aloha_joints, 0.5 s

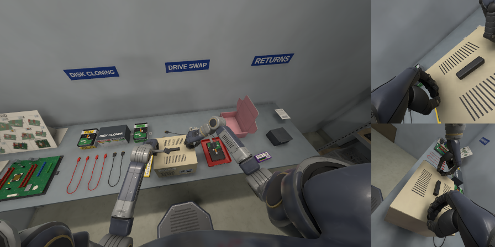R joints 46 28 -63 79 59 -78 -69, 449 -116 995, 0 0 -100, 15 99 0, 12, tips 13 34 123, 24 61 125, 6 61 124, -10 41 57, -21 40 51. L joints 6 0 -24 98 -9 -61 14, 455 104 994, -1 0 -100, -100 9 1, 12, tips 16 -32 123, 23 -59 125, 6 -60 124, -10 -41 58, -22 -41 53. Torso joints 825. Base. Head -10 52. Camera 109 -14 1679, 60 -11 -79, -17 -98 0
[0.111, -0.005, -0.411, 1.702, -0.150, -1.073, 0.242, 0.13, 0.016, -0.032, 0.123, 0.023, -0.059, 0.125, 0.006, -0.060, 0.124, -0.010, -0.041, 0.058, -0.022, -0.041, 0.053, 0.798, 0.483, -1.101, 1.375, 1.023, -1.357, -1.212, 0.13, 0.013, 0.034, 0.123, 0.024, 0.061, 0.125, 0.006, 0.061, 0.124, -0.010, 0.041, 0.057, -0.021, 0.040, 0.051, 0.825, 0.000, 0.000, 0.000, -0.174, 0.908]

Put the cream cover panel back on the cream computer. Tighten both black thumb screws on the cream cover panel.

[0.247, 0.169, -0.291, 1.530, 0.577, -1.316, -0.993, 0.00, 0.015, -0.043, 0.120, 0.023, -0.053, 0.123, 0.006, -0.056, 0.122, -0.010, -0.042, 0.056, -0.022, -0.041, 0.051, 0.963, 0.012, -1.073, 1.692, 0.275, -1.109, -0.456, 0.00, 0.018, 0.048, 0.119, 0.022, 0.054, 0.123, 0.006, 0.055, 0.122, -0.010, 0.043, 0.056, -0.022, 0.042, 0.051, 0.825, 0.000, 0.000, 0.000, -0.173, 0.907]
